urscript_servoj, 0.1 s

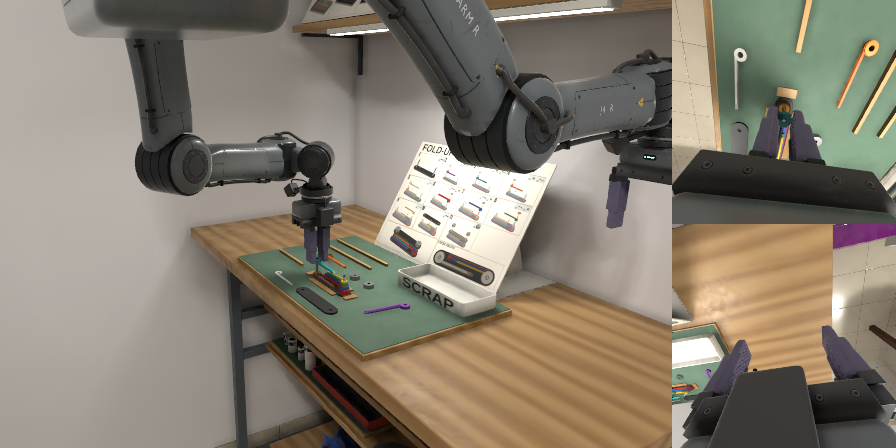R joints 39 -3 -5 61 2 -100 3, 636 -194 224, 0 0 -100, 0 -100 0, 94. L joints -1 -1 29 92 -66 -90 -53, 369 347 63, 0 0 -100, 100 0 0, 18. Torso joints 650. Base. Camera -161 -628 452, 49 83 -28, 86 -51 0
servoj([0.6797, -0.0545, -0.0797, 1.0679, 0.0431, -1.7495, 0.0537]) # right
rq_move(0) # right
servoj([-0.0247, -0.0117, 0.5056, 1.5978, -1.1572, -1.5668, -0.9178]) # left
rq_move(205) # left
set_torso([0.650])
set_base([0.000, 0.000, 0.0000])

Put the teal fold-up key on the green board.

servoj([0.0074, -0.0829, 0.5864, 1.6387, -1.1961, -1.6518, -0.9614]) # left
rq_move(216) # left
